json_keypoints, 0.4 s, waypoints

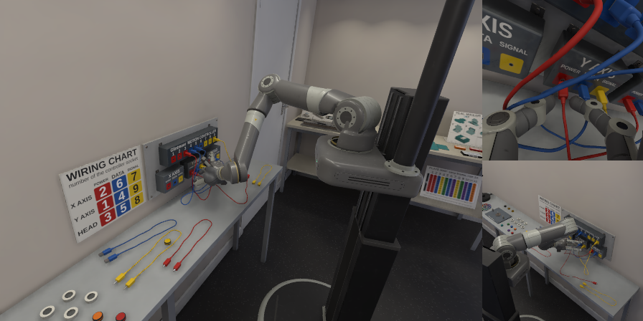R 668 -111 945, 78 -47 -42, -29 -86 42, 19, tips 0 -23 176, 30 125 157, 0 20 178, -30 125 157. Base. Camera 250 907 1523, 19 -89 -41, -97 -23 6
{"arm": {"points": [575.0, -55.2, 995.4, 674.1, -94.5, 937.0, 662.8, -128.1, 953.3], "thumb": [0.0, -22.6, 175.8], "index": [30.3, 125.0, 156.8], "middle": [0.0, 19.7, 177.8], "ring": [-30.3, 124.5, 156.8]}, "base": [0.0, 0.0, 0.000]}

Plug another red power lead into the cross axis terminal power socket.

{"arm": {"points": [570.4, -56.9, 994.4, 668.7, -100.3, 939.1, 660.6, -124.6, 951.1], "thumb": [0.0, -15.9, 175.8], "index": [30.3, 125.0, 156.9], "middle": [0.0, 14.8, 177.8], "ring": [-30.3, 124.8, 156.3]}, "base": [0.1, 0.0, 0.000]}
